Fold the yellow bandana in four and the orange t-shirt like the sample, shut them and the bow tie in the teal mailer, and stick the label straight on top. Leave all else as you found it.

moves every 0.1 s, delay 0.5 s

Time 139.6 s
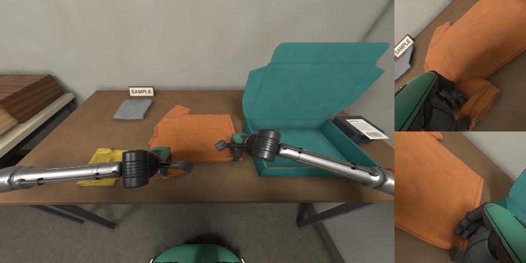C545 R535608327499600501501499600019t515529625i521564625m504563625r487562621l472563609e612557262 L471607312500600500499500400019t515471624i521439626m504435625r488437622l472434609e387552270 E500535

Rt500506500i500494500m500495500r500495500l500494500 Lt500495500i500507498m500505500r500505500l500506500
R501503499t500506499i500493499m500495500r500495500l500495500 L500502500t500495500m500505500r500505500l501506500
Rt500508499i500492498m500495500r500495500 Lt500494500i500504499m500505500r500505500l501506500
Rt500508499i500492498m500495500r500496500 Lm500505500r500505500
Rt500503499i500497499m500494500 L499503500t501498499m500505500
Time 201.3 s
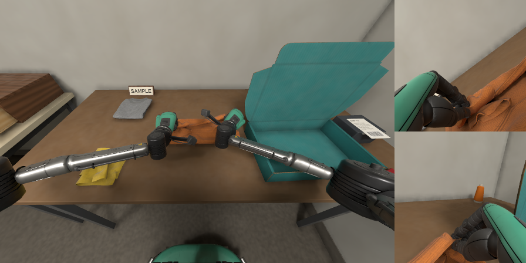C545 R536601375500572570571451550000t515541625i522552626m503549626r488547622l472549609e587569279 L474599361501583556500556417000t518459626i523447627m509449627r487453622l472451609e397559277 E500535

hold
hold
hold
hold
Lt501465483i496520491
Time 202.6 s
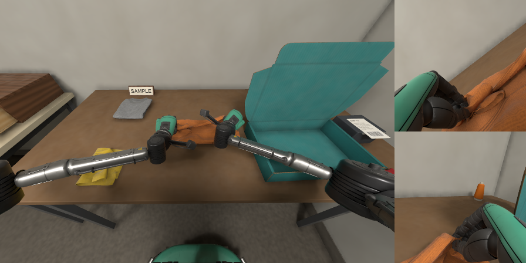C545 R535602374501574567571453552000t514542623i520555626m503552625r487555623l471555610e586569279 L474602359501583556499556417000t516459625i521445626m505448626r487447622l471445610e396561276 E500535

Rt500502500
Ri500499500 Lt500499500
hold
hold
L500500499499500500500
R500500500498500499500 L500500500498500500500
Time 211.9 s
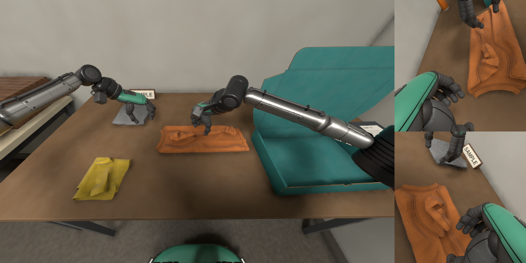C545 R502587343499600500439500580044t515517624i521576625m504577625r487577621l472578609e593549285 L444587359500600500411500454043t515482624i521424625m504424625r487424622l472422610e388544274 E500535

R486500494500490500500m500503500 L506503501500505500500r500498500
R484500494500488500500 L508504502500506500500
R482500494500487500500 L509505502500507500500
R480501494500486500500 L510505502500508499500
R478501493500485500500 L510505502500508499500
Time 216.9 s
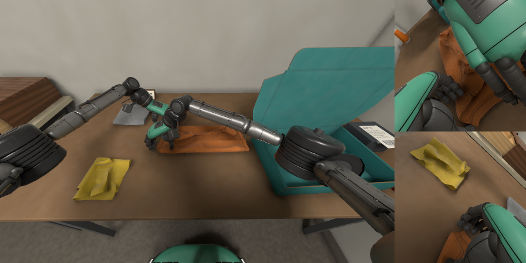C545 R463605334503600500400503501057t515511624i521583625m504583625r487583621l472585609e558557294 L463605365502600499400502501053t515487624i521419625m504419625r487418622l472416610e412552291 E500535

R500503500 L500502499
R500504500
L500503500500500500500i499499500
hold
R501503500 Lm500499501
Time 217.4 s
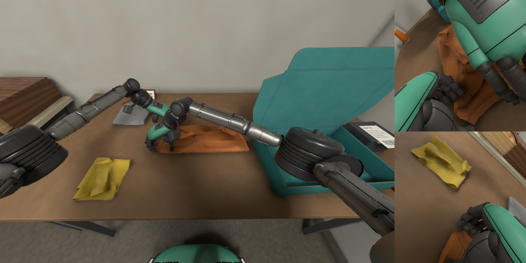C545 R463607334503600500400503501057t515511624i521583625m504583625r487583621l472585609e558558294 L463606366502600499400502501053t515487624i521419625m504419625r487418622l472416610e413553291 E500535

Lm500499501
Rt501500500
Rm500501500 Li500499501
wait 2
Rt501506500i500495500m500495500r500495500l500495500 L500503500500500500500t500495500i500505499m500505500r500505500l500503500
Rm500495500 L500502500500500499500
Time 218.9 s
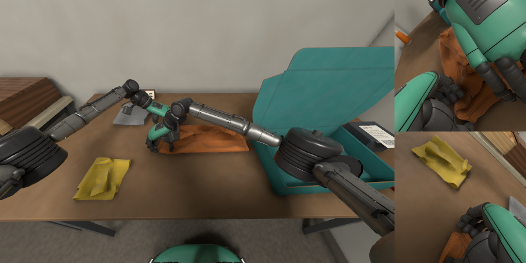C545 R463607334503600501400503501050t515513624i521579625m504578625r487578621l472580609e558558294 L463607365504600500400504501043t515482624i521424625m504424625r487424622l472420610e412553290 E500535

Ri500495500m500495500r500495500l500495500 Lt500496500i500505500m500504500r500505500l500505500
Rt500506500i500495500r500495500l500495500 Lt500496500i500506500m500504500r500505500l500505500
R500503500t500506500i500495500m500495500r500495500l500495500 Lt500496500i500506500m500504500r500505500l500505500
Rt500507500i500495500m500495500r500495500l500494500 Lt500496500i500506500m500504500r500505500l500505500
Rt501507500i500495500m500495500r500495500l500494500 Lt500496500i500507499m500504500r500506500l500505500
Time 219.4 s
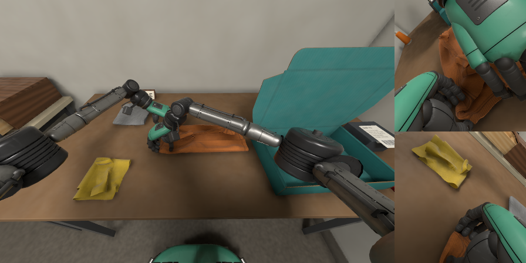C545 R463607334504600501400504501041t514515624i521571625m504570625r487570621l472573609e557558294 L463607365505600500400505501033t515478624i521429625m504429625r487432622l472427609e412553291 E500535

Rt501508500i500495500m500495500r500495500l501494500 Lt500496500i500507499m500504500r500506500l500505500
Rt501508500i500495500m500495500r500495500l501494500 Lt500496500i500507499m500504500r500506500l500505500
Rt501509499i500494500m500495500r500495500l500494500 Lt500496500m500504500r500506500l500505500
Rt500509499i500494500m500495500r500495500l500494500 Lt500495500i500505500m500504500r500506500l500505500
R499503500t501509499i500494500m500495500r500495500l500494500 Lt499495500i500505500m500504500r500506500l500505500
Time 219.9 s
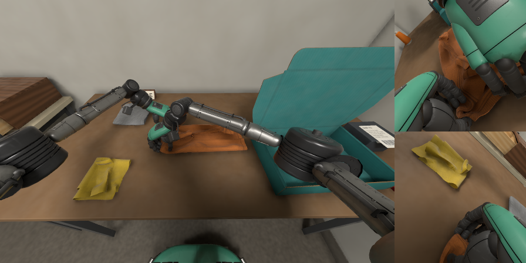C545 R463607334504600501400504501030t514519625i521564625m504563625r487562622l472565609e557558294 L463606365505600500400505501022t515472624i521435626m504435625r487440622l472435609e412553291 E500535

Rt501505500i500494500m500495500r500495500l500494500 Lt499494500i500506500m500504501l500505500
Rt501502500i500494499m500494500r500494500 Lt500494500i500507500m500504501l501505500
R500503501i500494499m500494500 Lt500494500i500507499m500505500l501505500
Rt501505499i500497499m500496499 Lt500493500i500503499m500506500l501504500
Rt501510499i500497499m500499499 L498504501t500491499m500507499l500503500
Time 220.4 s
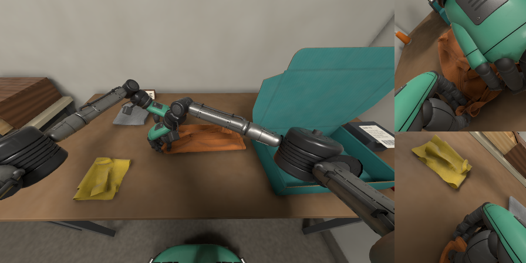C545 R463607334504600501400504500016t514525625i521556626m504556625r487555622l472555610e557558294 L463606365505600500400505501011t516467625i521441626m504440625r487449622l472442609e412553291 E500535

Rt501515497i500495498m500498498 L498503501t500496498m500507499
Rt502516496i500495498 Lt500492497i500508498m500503498
Rt502515496m501496498 Lt500487496i500510497m501503498
Ri499495498 Lt501484495i499511497m501503498
hold
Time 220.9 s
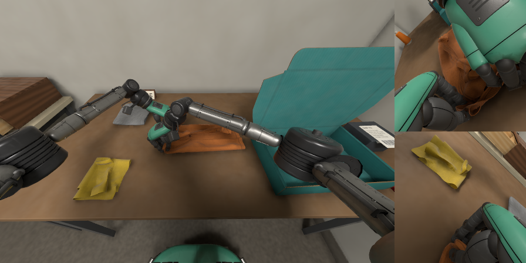C545 R463607334504600501400504500007t514527625i521548625m504549626r487548622l472549610e557558294 L463606366505600500400505501002t515463626i521445627m504445626r487453622l473450609e412553291 E500535

hold
L499503500
hold
Rt503523493i499491496m500493497 Lt502476491i499514495m500506497
Rt505533487i498485493m500490496 Lt503465483i498520491m500509495
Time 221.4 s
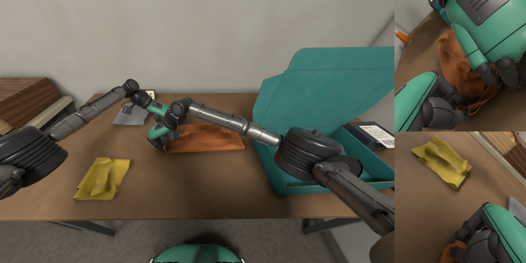C545 R463607334504600501400504500004t514530625i521547625m504550626r487547622l472549610e557558294 L463606366504600500400504501000t516462626i522445627m504447626r487453622l472451609e413553291 E500535

Rt505537484i498483491m500489494 Lt504461481i498522490m501510495
Ri497483491m501489494
Rt505537484i497482491m503489494 Lt504463481
R500503500
hold
Rt505537484m500487494
Rt505537483
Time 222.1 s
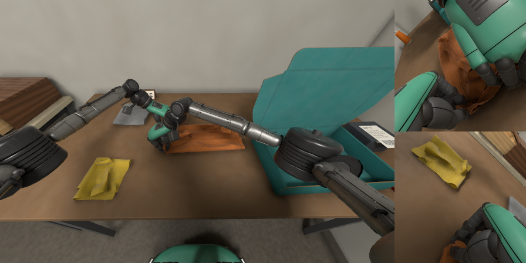C545 R463607334504600501400504501002t514531625i521547625m502550626r487547622l472549610e557558294 L463606366504600500400504501000t516460625i523446627m504450624r487453622l472451609e412553291 E500535

R499502499 L499502500
R498499499 L497499500
R495496499499500500500 L495496500
R494493499 L493494500
R492492498499501500500 L492493499
R491493498 L491493498
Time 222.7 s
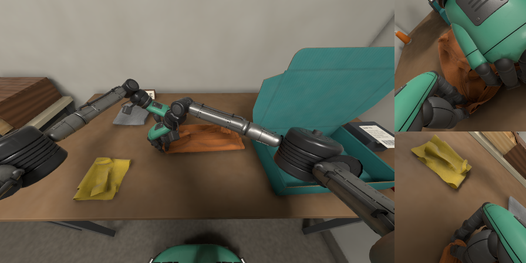C545 R463607334503600501400503501002t515532625i522548625m507550627r487547622l472549610e557558294 L463606366504600500400504501000t516459625i522446627m505450625r487453622l472451609e412553291 E500535

R489494498 L490494498
R488495498 L488495498
R486496498 L487496498
R485497498 L486497498
R485497498 L485497498
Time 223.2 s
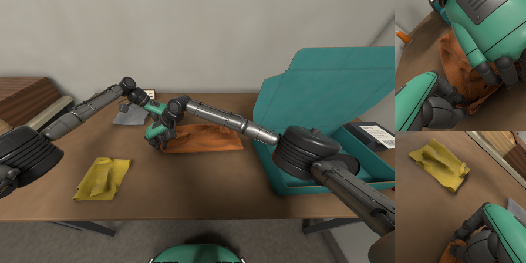C545 R461605333504600500400504501002t515532625i522548625m507550627r487547622l472549610e556557294 L460604365504600500400504501000t516459625i522446627m505449625r487453622l472451609e411552290 E500535

R485498498 L485498498
R484498497e487494501 L484498498
R485498498e487489503 L484499498
R485498498e488488502 L485498498
R486499499e487490501 L486499498
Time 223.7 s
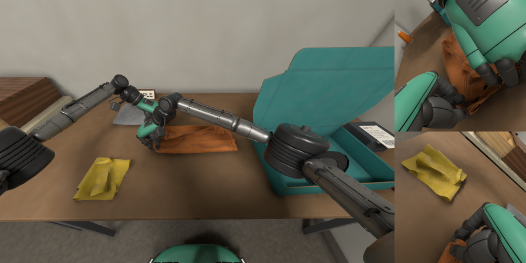C545 R454603332504600499400504501002t515532625i522548625m507550627r487547622l472549610e550556295 L454602364504600500400504501000t516459625i522446627m505449625r487453622l472451609e407552288 E500535

R488499498e488492500 L487499498
R490499499e490493500 L489500498
R493499499e493495500 L493499498
Re496498501
R499500500
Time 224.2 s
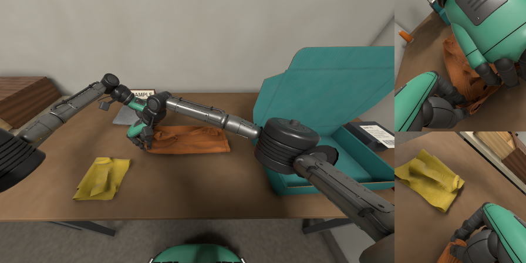C545 R446601332504600499400504501002t515532625i522548625m507550627r487547622l472549610e543552296 L447601363504600500400504501000t516459625i522446627m505450625r487453622l472451609e404551286 E500535

hold
R500499500
hold
hold
hold
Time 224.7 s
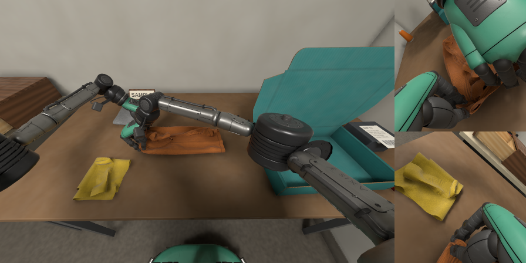C545 R442601331504600499400504501002t515532625i522548625m507550627r487547622l472549610e539549296 L442601363504600500400504501000t516459625i522446627m505450625r487453622l472451609e402551285 E500535

hold
R501497499 L501497500
R502494499e503493502 L502495500
R503491500e504489503 L503492500
R503491500e504489503 L504492500
R504492500 L504492500
R504491500 L505492500
R505490500 L505490500
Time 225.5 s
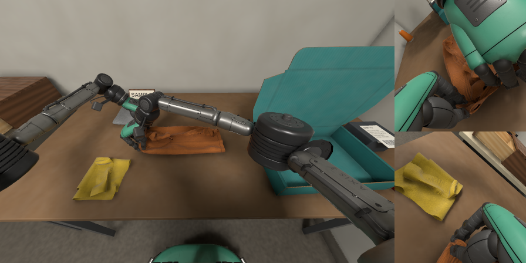C545 R442601331504600499400504501002t515532625i522548625m507550627r487547622l472549610e539549296 L442601363504600500400504501000t516459625i522446627m505450625r487453622l472451609e402551285 E500535

R505489499 L506490500
R506489499 L506489499
R506489499 L507489499
R507489500 L507489500500499501500
R507489500500499500500 L508490500
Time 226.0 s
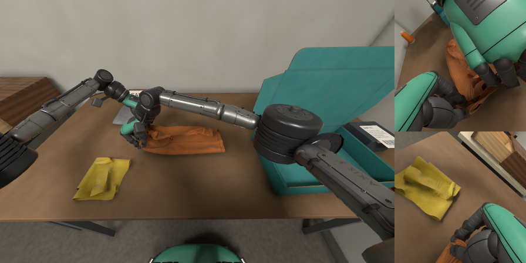C545 R444597331504600499400504501002t515532625i522548625m507550627r487547622l472549610e541545297 L444597363504600500400504501000t516459625i522446627m505450625r487453622l472451609e402549286 E500535

R508489500 L508490500500500500500
R509488500 L508489500
R509488499 L510489500
R510489500 L510489500
R510490500500500500500 L511489500500500501500e502493503
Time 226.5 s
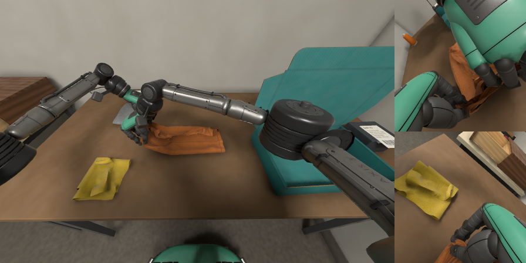C545 R447592331504600500400504501002t515532625i522548625m507550627r487547622l472549610e545543298 L447591363504600500400504501000t516459625i522446627m505450625r487453622l472451609e402548286 E500535

R511489500501500501500 L512489500
R512489500e515494501 L513489500
R514488500500500501500e517493500 L513489499501500501500
R515488500500500501500 L514488500
R515488499500500501500 L515488500501500501500
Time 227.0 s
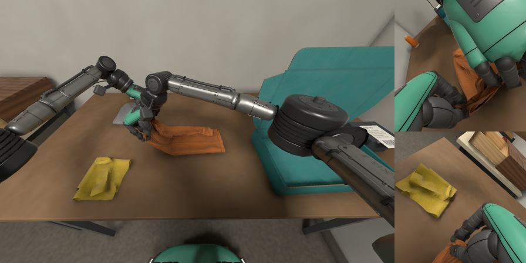C545 R451586331503600500400503501002t515532625i522548625m507550627r487547622l472549610e549541299 L451586363503600500400503501000t516459625i522446627m505450625r487453622l472451609e404546287 E500535

R515489499500500501500 L516489500
R516490500500500501500 L517491500500500501500
R518492501501500501500e517505498 L517492500501500501500
R518493500501500501500e518505497 L518493500501500501500
R518496499500499502500e519505496 L518495500501500501500
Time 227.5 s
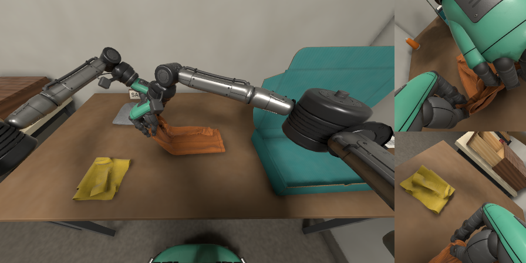C545 R457581331502600501400502501002t515532625i522548625m507550627r487547622l472549610e557538299 L458581363502600501400502501000t516459625i522446627m505450625r487453622l472451609e405543289 E500535

R517497499500499502500 L518496500501500502500
R518499500501500503500 L518499500501500502500
R519499500501500503500 L518499500501500503500
R520500500501500504500 L519500500501500503500
R520500500501500504500 L520499500502500503500
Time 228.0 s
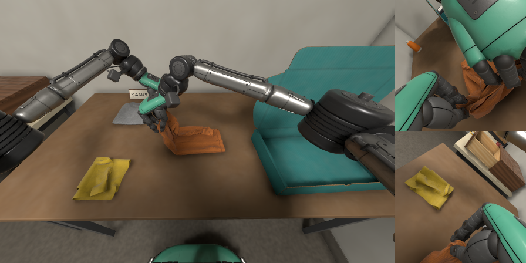C545 R466576331500600502400500501002t515532625i522548625m507550627r487547622l472549610e565539298 L466576363500600502400500501000t516459625i522446627m505450625r487453622l472451609e408542291 E500535

R520500501502500504500 L520500500502500503500
R520500501502500504500 L520499500502500503500e511494505
R520499500501499504500 L520500500502500503500e511494505
R520500500501499504500 L519499500502499503500
R519501500501500504500 L519500500502499504500
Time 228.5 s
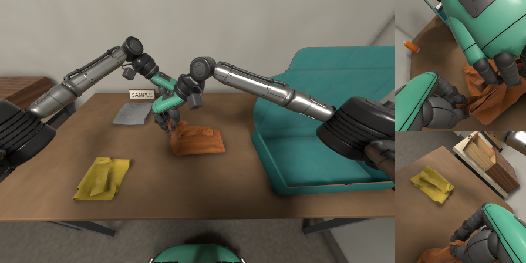C545 R475575331494600503400494500002t515532625i522548625m507550627r487547622l472549610e576541295 L475576363496600503400496501000t516459625i522446627m505450625r487453622l472451609e413541294 E500535

R519501500502500504500 L518501501502500504500
R519503500502499504500 L518503500502500504500
R519505500502499505500e519505487 L518504500502500504500
R517507500502500505500 L518506500502500504500
R517509500501500505500 L517508501502499504500
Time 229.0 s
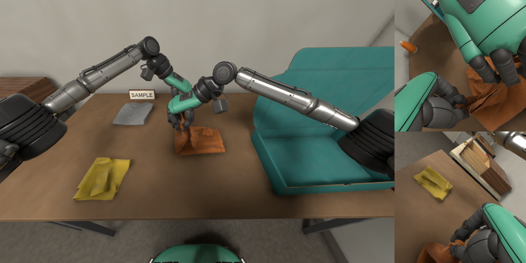C545 R485575331487599506401487500002t515532625i522548625m507551627r487547622l472549610e586545290 L485576363490599506400490500000t516459625i522446627m505450625r487453622l472451609e419539296 E500535

R517509501501499505500 L516509501502499504500
R517510501502499505500 L516510500502500504500
R516510500502500505500 L515510500502500504500
R515510500502500505500 L515510500502500504500
R514510500502499505500 L514509500502499504500
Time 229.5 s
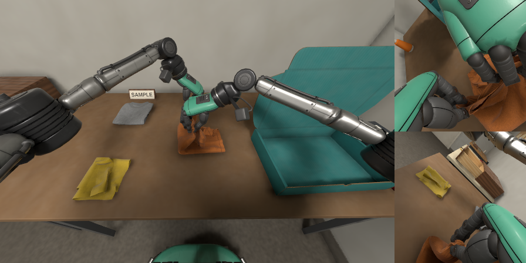C545 R494577332479597509402479499002t515533625i522548625m507551627r487547622l472549610e596547283 L494577363483598509401483499000t516459625i522446627m505450625r487453622l472451609e426538298 E500535

R513510500502499504500 L513510500502499503500
R513510500501499504500 L512509500502500503500
R512509500501500504500 L512510500502500503500
R512511500501500503500 L511510500501500503500
R510511500502499503500 L511510500501500503500e513498500
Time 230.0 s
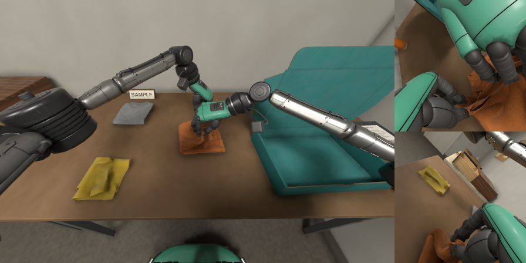C545 R501582332470595512405470497002t515533625i522548625m507551627r487547622l472549610e602552276 L502582364476596512403476498000t516459625i522446627m505450625r487453622l472451609e434538299 E500535

R510511501502499503500 L510510500502499503500
R509510500501499503500 L510509500502499502500
R509510500501500503500 L508511500501500502500
R508509500501500503500 L508510500501500502500
R507509500501500503500 L507509500501500502500
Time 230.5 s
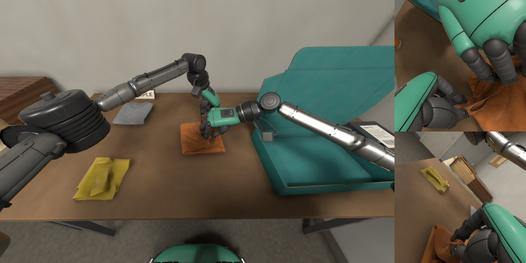C545 R508587332463592514407463495002t515533624i522548625m507551628r487547622l472549610e606556270 L508588364470594515404471496000t516459625i522446627m505450625r487453622l472451609e440539300 E500535

R507509500501499502500 L507508500501500502500
R506509500501499502500m498486492 L506508501501500502500
R505508500 L506508500
R505508500500500502500e502501497 L504508500501499501500
R504507500 L504507499
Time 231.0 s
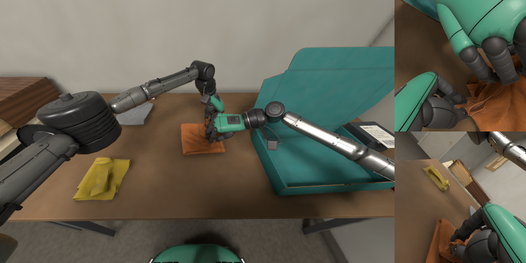C545 R512593332458589516409458494002t515533624i522548625m507551628r487547622l472549610e608559266 L512593364466593516406467495000t516459625i522446627m505450625r487453622l472451609e446539300 E500535

R504507500500500501500 L504506500501500501500
R503505499501500501500 L503505500
R502503499 L502503500500500501500
hold
hold
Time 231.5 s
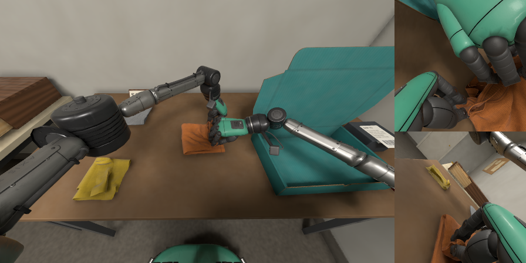C545 R515597333454587517411455492002t515533624i522548625m506551628r487547622l472549610e609561264 L515597364464592517407464494000t516459625i522446627m505450625r487453622l472451609e451541299 E500535

R500500500 L499500500
hold
hold
hold
hold
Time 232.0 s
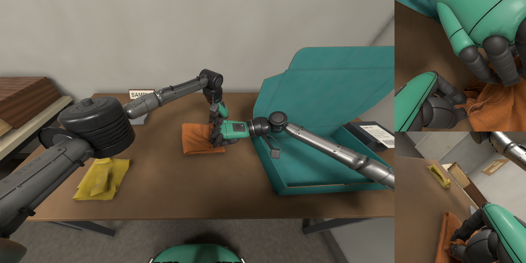C545 R516599332453587518412454492002t515533624i522548625m506551628r487547622l472549610e609561262 L516599364462591518407463493000t516459625i522446627m505450625r487453622l472451609e453541299 E500535

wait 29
R503502499 L502502499
R506504498 L504504498
R507505498 L505505498
R507505498 L504504499
L502503499500500499500
R502501499
R500500500499499500500
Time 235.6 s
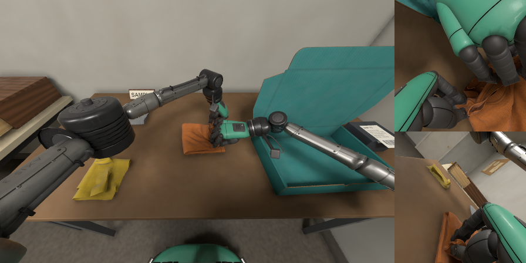C545 R516599332453587518412454492002t515533624i522549625m506551628r487547622l472549610e609562262 L517600364462591518407463493000t516459625i522446627m505450625r487453622l472451609e453542299 E500535

hold
R500500500500500500500
hold
hold
hold
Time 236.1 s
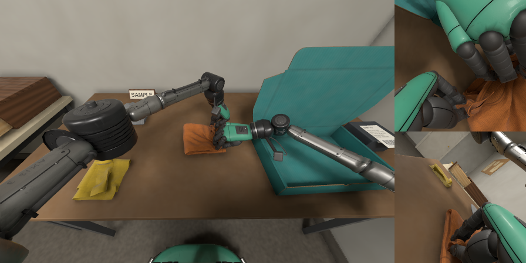C545 R519601332453587518412454492002t515533624i522548625m506551628r487547622l472549610e610562261 L518602363463591518407464494000t516459625i522446627m505450625r487453622l472451609e454543298 E500535

Rt504534485i497482491m499487492r500501500 Lt503466482i497521490m500507496r500499500l500499500
Rt503522492i499496498m499497496r500507500l499505500 Lt502481491i498509496m499499498r500493500l499493501
Rt501503498i499510500m498509497r499517502l499517501 Lt500503498i499495498m499488500r500487501l498486501
Rt500493500i499517500m497514499r500518500l500518500 Lt499515500i499488499m500487501r500485500l500481500
Rt500490501i499514499m498514499l501511500 Lt500518500i499488498m500484501r501490499
Rt500489501i500513499m499510499r501506498l501506499 Lt500517501i500490500m500491501r500492499l501493499
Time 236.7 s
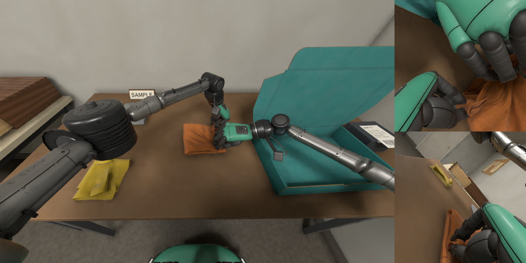C545 R519602332453587517412454492002t515533624i522548625m506551628r487547622l472549610e610562261 L518602364463591518407464494000t516459625i522446627m505450625r487453622l472451609e454543298 E500535

Rt500496501i500505500m499504500l501504499 Lt500506500i500497500m500496500r500494500l501497499
Rt500499500i500501500m500501500r500501500 Lt500501500
Rt500501500m500499501 Lt500498500m500501500
Rm500499500
hold
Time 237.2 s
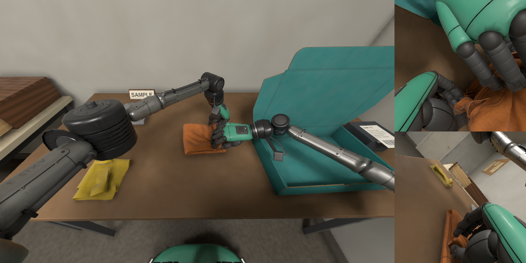C545 R519602332453587517412454492019t515530624i521564625m505564626r487565622l472566610e610562261 L518602364463591518407464494018t515469624i521435625m504436625r487438622l472433610e454543298 E500535

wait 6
R500499499500500499500
R501499499500500498500 L501499500500501499500
R502499500500501498500 L502499500500501498500
R502499500500501497500 L502500500500501497500
R502499500500501497500 L502500499500500497500
R503499500500500496500 L503499499500500497500
